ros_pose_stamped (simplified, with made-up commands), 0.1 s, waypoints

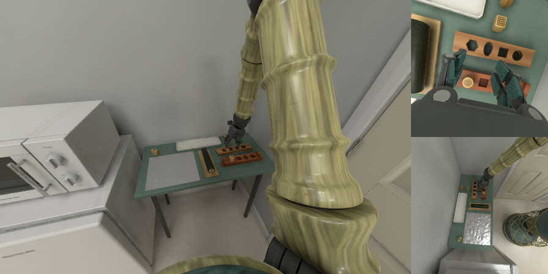R 634 -547 836, 29 -10 -95, -35 -94 -1, 62. Head -31 35. Camera 125 -46 1376, 70 -42 -58, -51 -86 0
pose: {position: {x: 0.6340, y: -0.5470, z: 0.8356}, orientation: {x: 0.972, y: -0.174, z: 0.156, w: 0.025}}
gripper: {position: 0.0622}
head: {pan: -0.538, tilt: 0.616}

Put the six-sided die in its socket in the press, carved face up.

pose: {position: {x: 0.6800, y: -0.5738, z: 0.8401}, orientation: {x: 0.977, y: -0.152, z: 0.151, w: 0.020}}
head: {pan: -0.536, tilt: 0.615}
